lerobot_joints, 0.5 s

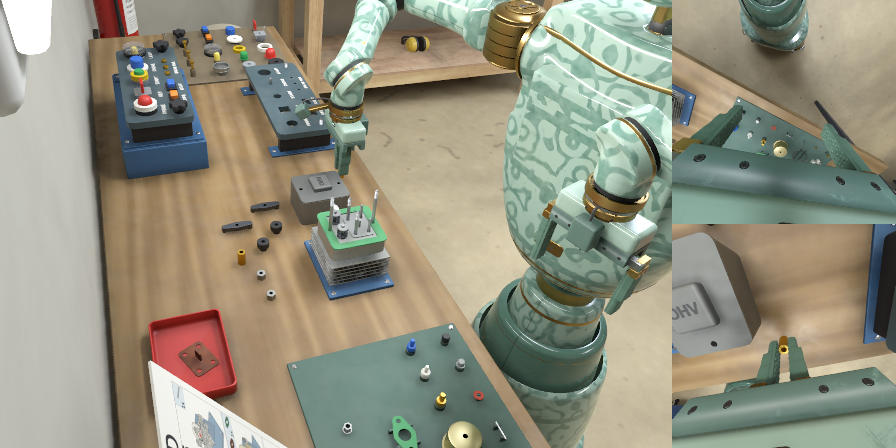R joints 94 93 -106 130 -129 91 28, 313 -406 43, -1 0 -100, -29 -96 1, 13. L joints 131 39 -110 132 136 -88 112, 340 137 198, 0 -1 -100, 0 100 -1, 110. Torso joints 320. Base. Camera 958 368 740, -49 -59 -65, -80 59 6
{"right_j1.pos": 94.2, "right_j2.pos": 92.9, "right_j3.pos": -105.6, "right_j4.pos": 129.7, "right_j5.pos": -128.8, "right_j6.pos": 90.6, "right_j7.pos": 28.3, "right_grip.pos": 12, "left_j1.pos": 130.7, "left_j2.pos": 39.1, "left_j3.pos": -110.4, "left_j4.pos": 132.2, "left_j5.pos": 136.1, "left_j6.pos": -88.5, "left_j7.pos": 111.9, "left_grip.pos": 100, "t1.pos": 320.1, "forward.pos": 0.0, "left.pos": 0.0, "turn_left.pos": 0.0}

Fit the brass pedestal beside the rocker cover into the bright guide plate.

{"right_j1.pos": 101.8, "right_j2.pos": 86.1, "right_j3.pos": -91.9, "right_j4.pos": 131.3, "right_j5.pos": -124.8, "right_j6.pos": 112.3, "right_j7.pos": 25.4, "right_grip.pos": 0, "left_j1.pos": 130.7, "left_j2.pos": 39.1, "left_j3.pos": -110.4, "left_j4.pos": 132.2, "left_j5.pos": 136.1, "left_j6.pos": -88.5, "left_j7.pos": 111.8, "left_grip.pos": 100, "t1.pos": 320.2, "forward.pos": 0.1, "left.pos": 0.0, "turn_left.pos": 0.0}
